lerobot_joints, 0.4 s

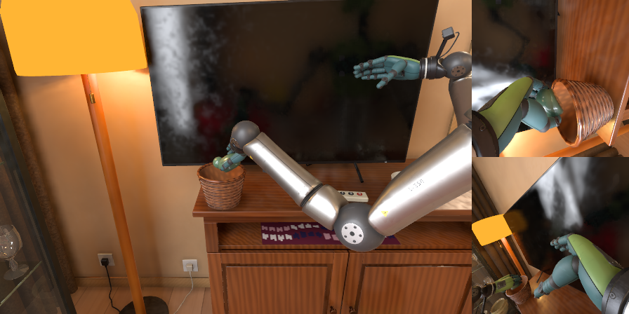R joints 31 19 -25 139 17 -72 82, 489 -28 1207, 42 82 -40, 90 -29 33, 96, tips 15 -12 123, 21 106 124, 4 106 125, -13 107 122, -28 104 102. L joints 30 19 9 84 42 -68 -89, 690 364 949, 64 29 -71, -44 90 -3, 57, tips 16 -18 124, 21 -91 127, 4 -89 126, -12 -87 122, -27 -86 110. Camera -28 788 1303, 79 -50 -37, -54 -84 -3
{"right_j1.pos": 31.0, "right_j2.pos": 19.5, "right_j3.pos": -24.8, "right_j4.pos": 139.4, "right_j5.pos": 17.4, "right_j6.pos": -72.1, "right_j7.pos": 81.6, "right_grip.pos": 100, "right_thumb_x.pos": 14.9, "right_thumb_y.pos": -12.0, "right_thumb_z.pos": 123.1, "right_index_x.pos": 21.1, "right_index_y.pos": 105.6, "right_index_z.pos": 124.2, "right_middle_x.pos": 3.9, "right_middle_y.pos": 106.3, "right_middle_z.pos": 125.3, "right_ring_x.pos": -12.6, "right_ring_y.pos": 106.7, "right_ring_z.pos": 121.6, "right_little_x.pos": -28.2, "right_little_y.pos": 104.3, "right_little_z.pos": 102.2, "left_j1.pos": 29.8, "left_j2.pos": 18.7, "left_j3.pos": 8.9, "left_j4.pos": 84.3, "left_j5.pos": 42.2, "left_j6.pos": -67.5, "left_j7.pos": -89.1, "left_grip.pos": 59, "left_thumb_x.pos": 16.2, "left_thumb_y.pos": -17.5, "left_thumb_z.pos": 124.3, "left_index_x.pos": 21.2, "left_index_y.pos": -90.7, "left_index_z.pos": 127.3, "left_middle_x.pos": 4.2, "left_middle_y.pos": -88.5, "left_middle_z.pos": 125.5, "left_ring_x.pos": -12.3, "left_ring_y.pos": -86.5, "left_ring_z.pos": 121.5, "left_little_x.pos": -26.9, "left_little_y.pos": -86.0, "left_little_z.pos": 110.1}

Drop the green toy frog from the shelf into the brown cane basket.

{"right_j1.pos": 31.0, "right_j2.pos": 19.5, "right_j3.pos": -24.8, "right_j4.pos": 139.4, "right_j5.pos": 17.4, "right_j6.pos": -72.1, "right_j7.pos": 81.6, "right_grip.pos": 100, "right_thumb_x.pos": 14.9, "right_thumb_y.pos": -12.0, "right_thumb_z.pos": 123.1, "right_index_x.pos": 21.1, "right_index_y.pos": 105.6, "right_index_z.pos": 124.3, "right_middle_x.pos": 3.9, "right_middle_y.pos": 106.3, "right_middle_z.pos": 125.3, "right_ring_x.pos": -12.6, "right_ring_y.pos": 106.7, "right_ring_z.pos": 121.6, "right_little_x.pos": -28.2, "right_little_y.pos": 104.3, "right_little_z.pos": 102.2, "left_j1.pos": 36.9, "left_j2.pos": 18.8, "left_j3.pos": 8.2, "left_j4.pos": 70.5, "left_j5.pos": 43.0, "left_j6.pos": -69.9, "left_j7.pos": -86.5, "left_grip.pos": 44, "left_thumb_x.pos": 15.2, "left_thumb_y.pos": -52.5, "left_thumb_z.pos": 113.3, "left_index_x.pos": 20.1, "left_index_y.pos": -77.8, "left_index_z.pos": 127.8, "left_middle_x.pos": 4.8, "left_middle_y.pos": -68.2, "left_middle_z.pos": 122.1, "left_ring_x.pos": -12.3, "left_ring_y.pos": -86.4, "left_ring_z.pos": 121.5, "left_little_x.pos": -27.5, "left_little_y.pos": -88.3, "left_little_z.pos": 109.1}
